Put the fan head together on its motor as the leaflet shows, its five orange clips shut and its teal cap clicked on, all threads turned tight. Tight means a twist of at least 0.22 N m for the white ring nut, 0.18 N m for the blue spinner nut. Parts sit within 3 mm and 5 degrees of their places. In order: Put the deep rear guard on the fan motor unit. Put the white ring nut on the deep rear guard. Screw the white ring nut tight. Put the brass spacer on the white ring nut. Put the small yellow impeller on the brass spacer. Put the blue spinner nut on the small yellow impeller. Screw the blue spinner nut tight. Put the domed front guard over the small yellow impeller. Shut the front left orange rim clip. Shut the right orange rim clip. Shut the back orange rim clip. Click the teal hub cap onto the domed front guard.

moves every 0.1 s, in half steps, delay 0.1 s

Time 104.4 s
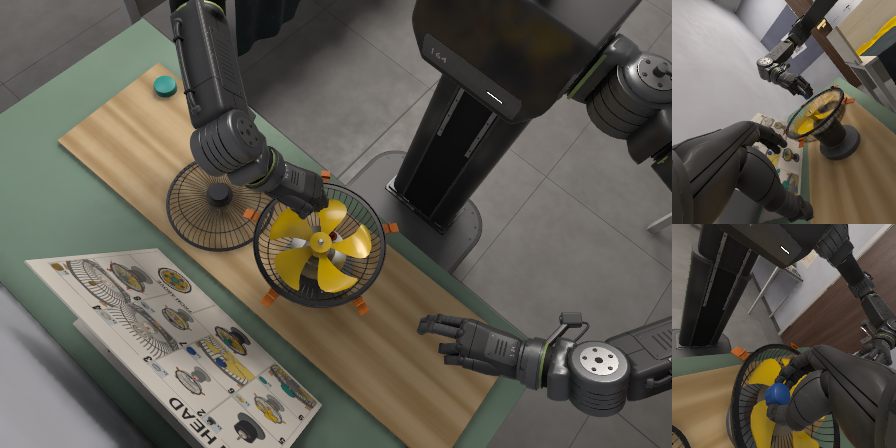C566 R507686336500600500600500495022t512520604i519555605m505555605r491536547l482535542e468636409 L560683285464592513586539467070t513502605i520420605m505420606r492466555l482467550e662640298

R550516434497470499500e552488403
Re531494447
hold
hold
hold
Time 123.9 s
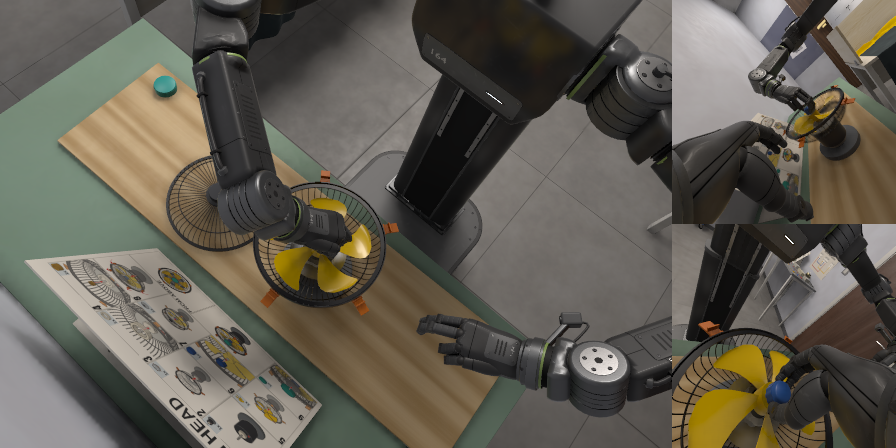C566 R514692325500600500600500507023t512523604i520558605m505558604r492534553l483533548e477636392 L559683284464592513586539466070t513502605i520420605m505420606r492466555l482467550e662640298

R499498503498628501500r500500498l500500498e466446577
R499498503499636498500r500500498l500500498
R499498503498632497500e500394546
R501498502498622497500t503520493r500500498l500500498
R501498502496598498500
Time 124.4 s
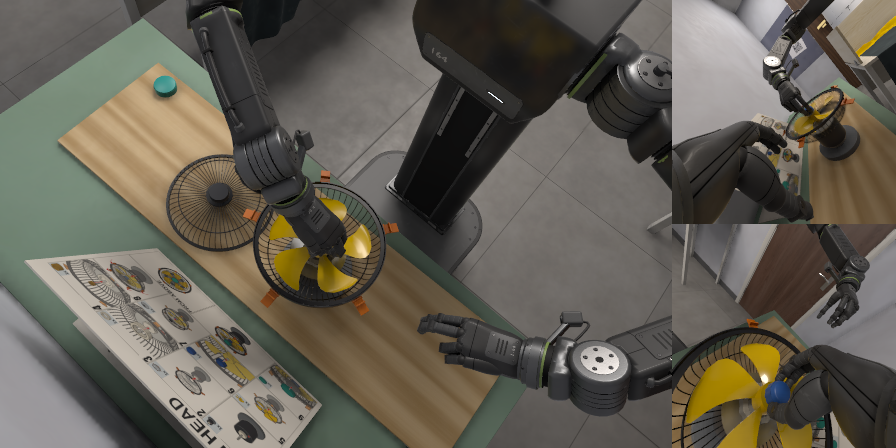C566 R514692325498600501576502435022t513522604i521558605m505557605r492533550l482533545e472625404 L560683285464592513586539467070t513502605i520420605m505420606r492466555l482467550e662640298

R502498503498572497500e580356462
R499498503496554498500m499492497r500501499l500501499e599368449
R502500506501544497500
R502500506502540499500e511486495
R501500504502540499500e464540518
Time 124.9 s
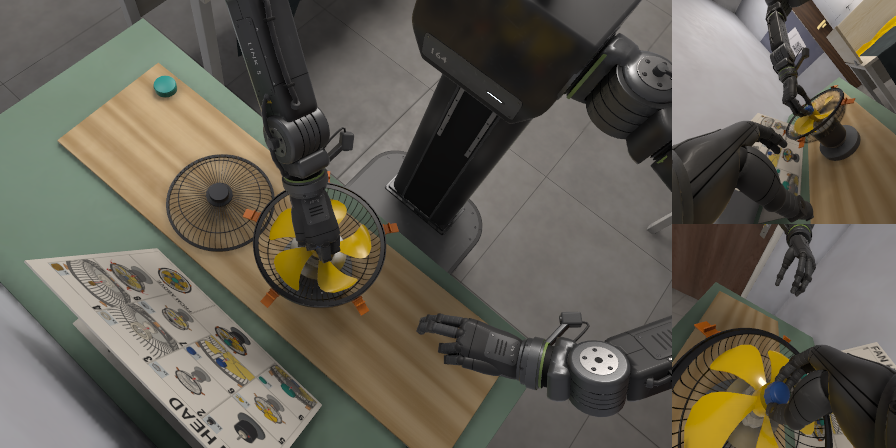C566 R514692325500600500534500406022t514521604i520557605m505556604r492534548l482534543e485599399 L560683285464592513586539466070t513502605i520420605m505420606r492466555l482467550e661640298

R499498503500546500500r499501499l500501499e447564525
R497498502498570501500
R498498501498600501500
R498498501498626501500
R498498501498640501500e530524431
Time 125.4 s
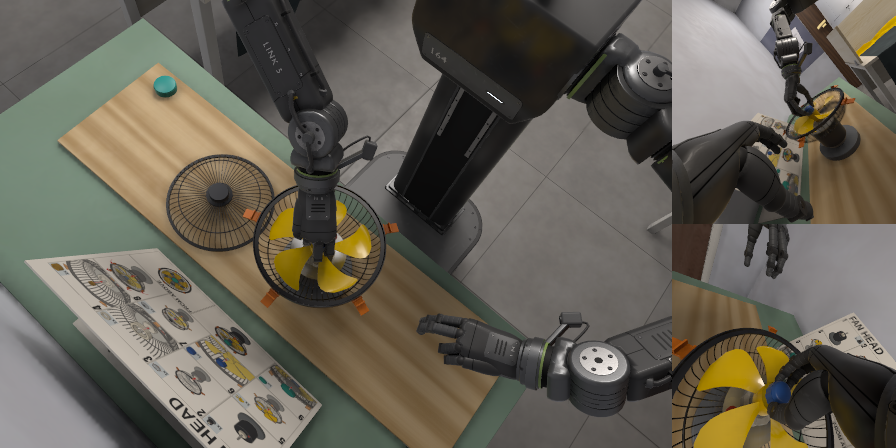C566 R514692325500600501497501400022t513523604i521557605m504557604r491535547l482535542e478608401 L560683285464592513586539467070t513502605i520420605m505420606r492466555l482467550e662640298

R498498501498644501500e557504410
R498498501499646503500e580486401
R499500503499646503500e607464398
R499498503502640503500e630446403
R499498503502606503500e611452428
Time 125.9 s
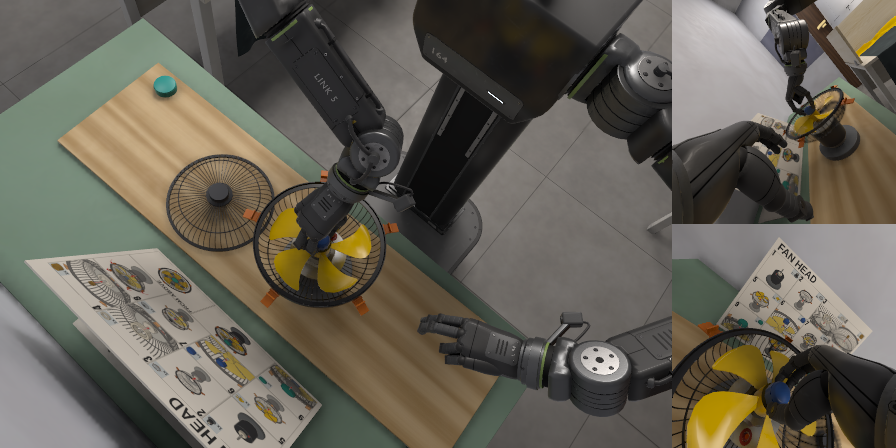C566 R514692325502600500418501443022t513522604i520557605m504556604r491535547l482535542e488609386 L560683285464592513586539467070t513502605i520420605m505420606r492466555l482467550e661640298

R499498503501566504500
hold
hold
hold
hold
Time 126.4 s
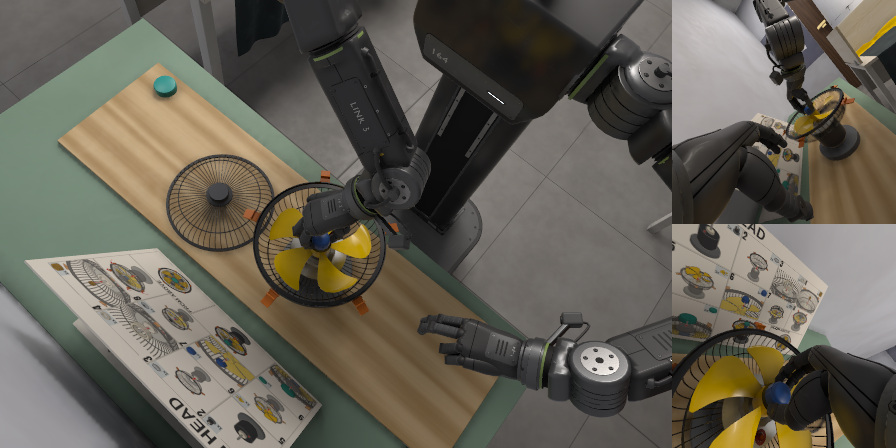C566 R514692325500600499401500486022t513522604i520557605m504556604r491535547l482535542e502603377 L560683285464592513586539466070t513502605i520420605m505420606r492466555l482467550e661640298

R498498504502500499500t502517495i498493498m501494498r500501500
R498498504502498499500t501507498i499497499m500498499
Rt500499500i500501500m500501500r500499500
R499498503500496500500t500499500r500499500
Rt500499500i501502500m500502500
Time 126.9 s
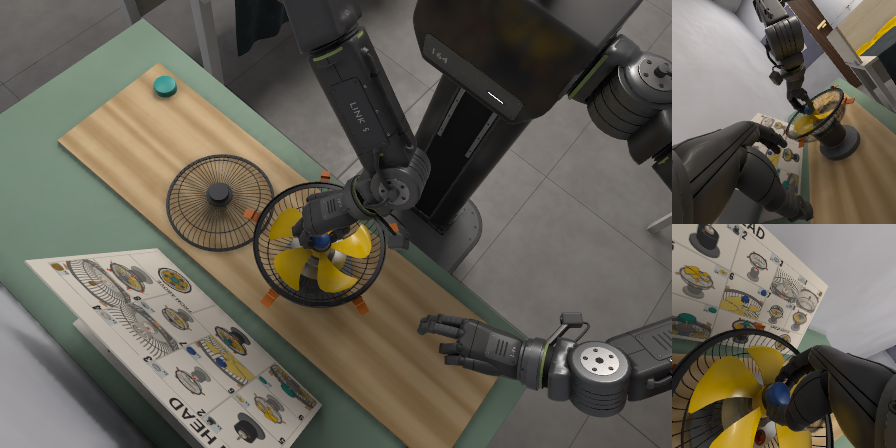C566 R514692325500600500401500486024t513520604i520557605m504556604r491536547l482535542e502603377 L560683284464592513586539467070t513502605i520420605m505420606r492466555l482467550e661640298

R501498504500490500500t500499500i500503500m500503500
R499500503500454500500t500496500i500505500m500505500r500500501l500500501
R501500504502414499500t500495500r500498502l501498502e441506545
R501500504502380499500t500497500r500499505l500499503e396536574
R501498504500364500500m501502501l500499505e379550593
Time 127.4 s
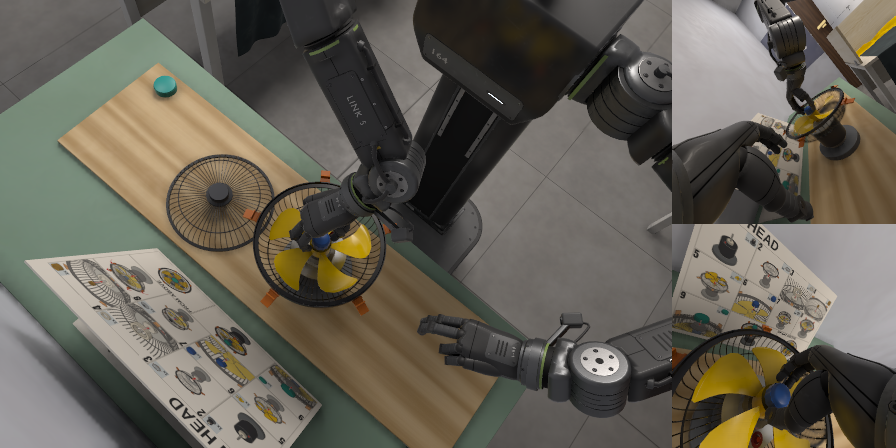C566 R514692324500600500405500467033t512516604i520562605m504561604r492534548l482535543e499602380 L560683284463592513586539467070t513502605i520420605m505420606r492466555l482467550e661640298

R499498506497358499500r500500503l500499505
R498498504497358499500r500500502
R501498504497356499500r500500502l500500501e435522589
R503498505499358498500i500501500l501500501e449522574
R501498504498370497500r500500502
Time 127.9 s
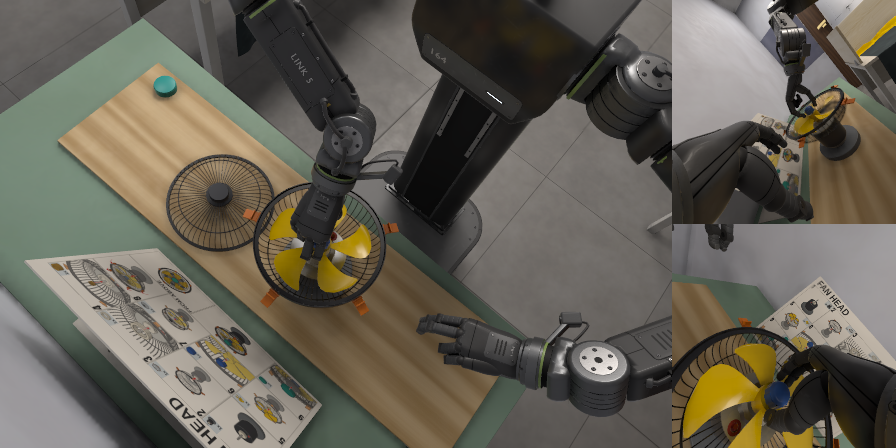C566 R514692325500600502469502405036t512515604i520563605m505563605r492533553l482533549e480609397 L559683285464592513586539467070t513502605i520420605m505420606r492466555l482467550e662640298

R498496501496388498500e480512531
R495494496493402497500l500500501
R497494495493400497500
R499496498495392496500
R499498503498378497500e473630489
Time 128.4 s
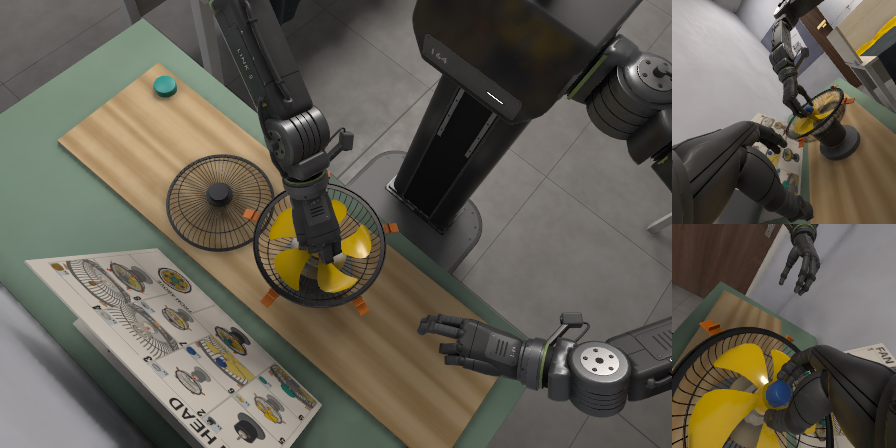C566 R514692325498600502544503410037t512515604i520564605m505563605r492533555l482533550e474614404 L560683284463592513586539467070t513502605i520420605m505420606r492466555l482467550e662640298

R501498504499366496500
R501498504499360496500e520586433
R504498502498356494500
R504496502498378494500t500505500i500495500m500494500e544528416
R504496502499420496500t500511500i500489500m500490500
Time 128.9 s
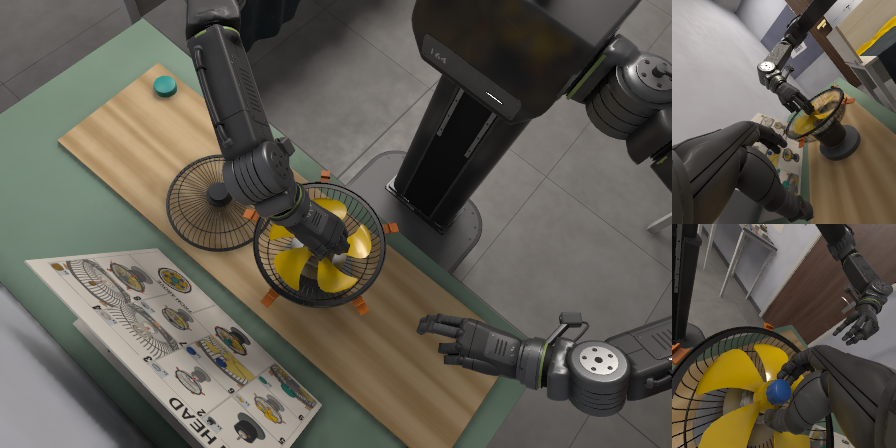C566 R513692325498600501597502475036t512515604i520564605m505563605r492533555l482533550e473635398 L559683285464592513586539467070t513502605i520420605m505420606r492466555l482467550e662640298

Rt500504500i499499500m500498499
Rt501510498i499496499m500496498r500501499l500500498
R499500506499498503500t502517495i499493498m500493497r500500497
R499500503498502501500t502521494i499490498m500490497l501500498
R499500503498526501500t502519494r500500498l501501498
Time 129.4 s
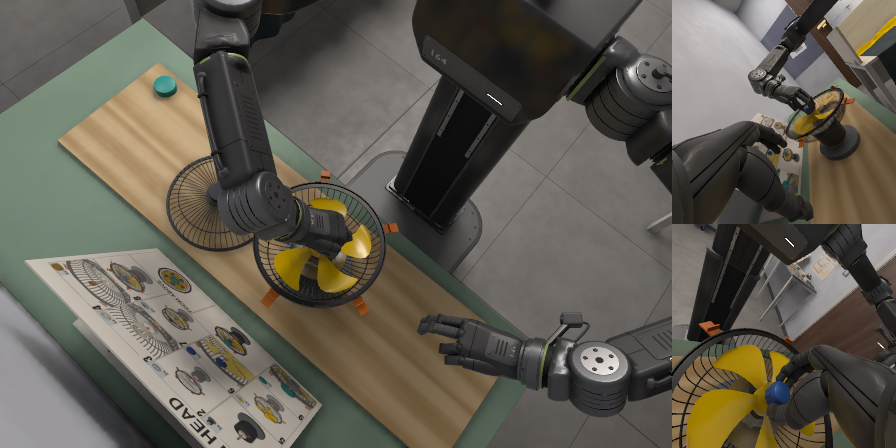C566 R514692325500600500600500509024t513522604i520559605m505558605r492534554l482533549e477636391 L560683285464592513586539467070t513502605i520420605m505420606r492466555l482467550e662640298

R501500504500568500500t502520493i499489497m499489496r500500498
R501500504501606502500r500500498l500500498e464472568
R499498506500630500500r500500498l500500498
R499498503499636498500e479424565
R499498503496632498500m500490497r500500498l500500498
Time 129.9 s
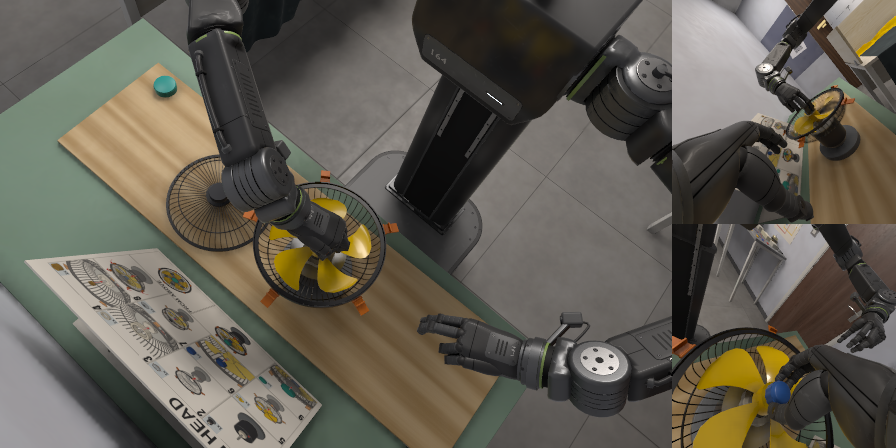C566 R514692325498600501594502466022t512523604i521558605m505557604r492534551l482533546e473632399 L560683285464592513586539466070t513502605i520420605m505420606r492466555l482467550e662640298

R501498502496622498500e536356507
R501498502496598498500
R501498502498576497500r500501499l500501499
R501498504501560497500t503522493i498491498r500501499e581386459
R502498506501552497500
